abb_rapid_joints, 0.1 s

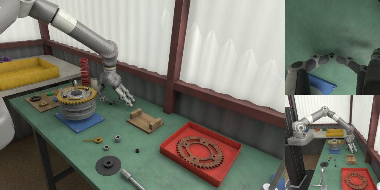R joints -54 64 -52 92 41 65 16, 623 191 757, 0 0 -100, 60 -80 0, 21, tips 0 -23 158, 30 123 158, 0 21 160, -30 125 157. Torso joints 705. Base. Camera 140 -581 1243, 61 66 -44, 75 -66 5
MoveAbsJ [-53.7,63.5,-51.6,92.2,41.0,64.6,16.4], vmax, fine, tool0;
g_MoveTo 20.7;
Set_thumb [0.0,-23.1,158.3];
Set_index [30.3,123.1,158.5];
Set_middle [0.0,20.8,160.4];
Set_ring [-30.3,124.6,157.1];
Set_torso [705.0];
Set_base [0.0,0.0,0.0];

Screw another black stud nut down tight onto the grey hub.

MoveAbsJ [-53.4,64.0,-51.2,92.1,41.7,63.9,16.4], vmax, fine, tool0;
g_MoveTo 20.6;
Set_thumb [0.0,-22.4,158.5];
Set_index [30.3,125.1,156.4];
Set_middle [0.0,20.9,160.3];
Set_ring [-30.3,123.8,157.7];
Set_base [-0.1,0.0,0.0];
